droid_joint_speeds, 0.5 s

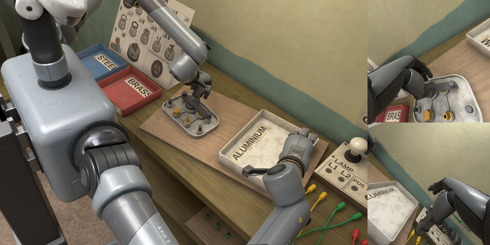R joints -16 85 -2 113 -56 10 128, 540 -288 196, 49 19 -85, 73 45 52, 96, tips 17 -13 122, 29 106 123, 6 107 125, -18 107 121. L joints 99 54 -106 110 -119 72 -69, 522 114 98, 0 2 -100, -89 -45 0, 26, tips 17 -26 124, 25 -68 125, 6 -68 125, -13 -40 67. Torso joints 765. Camera -61 -655 969, 39 58 -72, 84 -54 2

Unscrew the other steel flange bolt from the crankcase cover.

[0.00, -0.01, 0.00, 0.00, 0.00, 0.01, -0.01, 0.00, 0.000, 0.000, 0.000, 0.000, 0.000, 0.000, 0.000, 0.000, 0.000, 0.000, 0.000, 0.000, 0.03, 0.23, -0.17, -0.03, 0.15, -1.23, -1.70, 0.73, 0.000, 0.000, 0.000, 0.000, 0.000, 0.000, 0.000, 0.000, 0.000, 0.000, 0.000, 0.000, 0.000]
